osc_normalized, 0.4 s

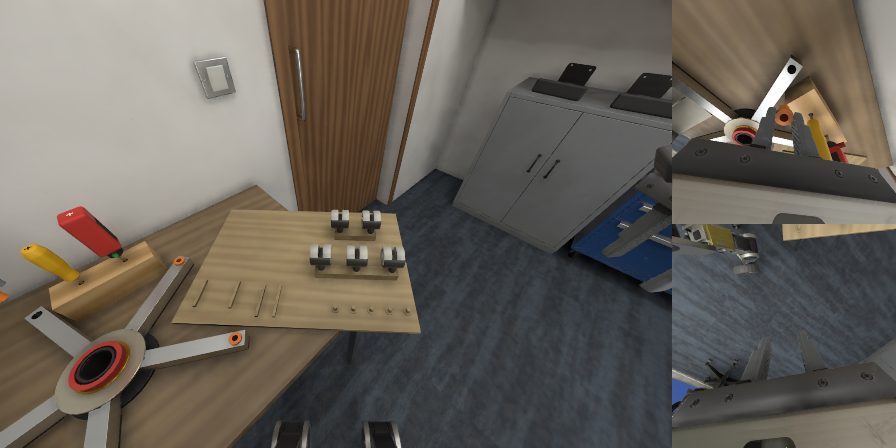R 271 -359 302, 0 0 -100, 99 11 0, 37. L 310 627 159, -1 -19 -98, 100 -6 0, 24. Base. Head 0 46. Camera 120 0 526, 69 0 -72, 0 -100 0

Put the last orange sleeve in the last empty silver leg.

[0.000, 0.000, 0.000, 0.000, 0.000, 0.000, 0.32, 0.020, 0.132, -0.428, -0.014, 0.001, 0.006, 1.00, 0.000, 0.000, 0.000, 0.000, 0.000]
